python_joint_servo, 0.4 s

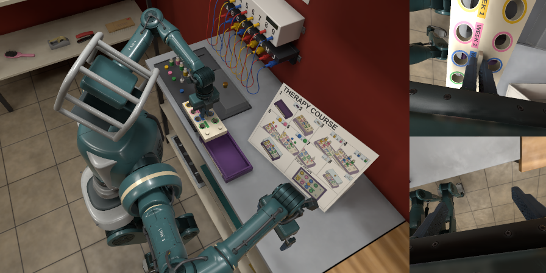R joints 18 118 -8 109 119 -92 13, 321 -452 1048, 0 0 -100, 0 -100 0, 110. L joints 116 31 -108 116 -72 77 -9, 370 86 940, 0 1 -100, 100 2 0, 6. Torso joints 320. Base. Camera 20 -622 1937, 25 50 -83, 89 -45 0
right.servo_j([0.312, 2.052, -0.133, 1.905, 2.071, -1.609, 0.235])
right.gripper.move(0.110)
left.servo_j([2.019, 0.537, -1.883, 2.032, -1.253, 1.350, -0.156])
left.gripper.move(0.006)
torso.move(0.320)
base.move(0.000, 0.000, 0.000)

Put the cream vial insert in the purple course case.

right.servo_j([0.312, 2.053, -0.131, 1.904, 2.072, -1.610, 0.235])
left.servo_j([1.970, 0.302, -1.854, 2.014, -1.279, 1.275, 0.059])
left.gripper.move(0.000)
